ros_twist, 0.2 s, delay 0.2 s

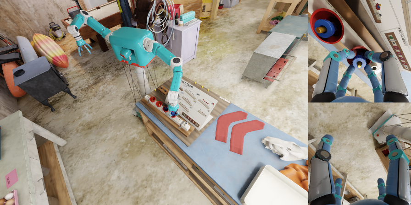R 310 -374 1236, 1 1 -100, 1 100 1, 126, tips 0 -73 123, 72 0 123, 0 72 123, -72 0 123. L 409 677 951, 2 -1 -100, -98 17 -2, 33, tips 0 23 123, 23 0 123, 0 -23 123, -23 0 123. Base. Camera 923 964 1849, -46 -42 -78, -53 83 -14

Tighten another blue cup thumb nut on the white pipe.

right_twist: {linear: {x: 0.000, y: 0.000, z: 0.000}, angular: {x: 0.00, y: 0.00, z: 0.00}}
right_gripper: {position: 0.126}
right_thumb: {thumb_x: 0.000, thumb_y: 0.000, thumb_z: 0.000}
right_index: {index_x: 0.000, index_y: 0.000, index_z: 0.000}
right_middle: {middle_x: 0.000, middle_y: 0.000, middle_z: 0.000}
right_ring: {ring_x: 0.000, ring_y: 0.000, ring_z: 0.000}
left_twist: {linear: {x: -0.002, y: 0.000, z: 0.000}, angular: {x: 0.00, y: 0.00, z: -0.92}}
left_gripper: {position: 0.008}
left_thumb: {thumb_x: 0.000, thumb_y: -0.016, thumb_z: 0.000}
left_index: {index_x: -0.013, index_y: 0.000, index_z: 0.000}
left_middle: {middle_x: 0.000, middle_y: 0.018, middle_z: 0.000}
left_ring: {ring_x: 0.017, ring_y: 0.000, ring_z: 0.001}
cmd_vel: {linear: {x: 0.000, y: 0.000}, angular: {z: 0.00}}
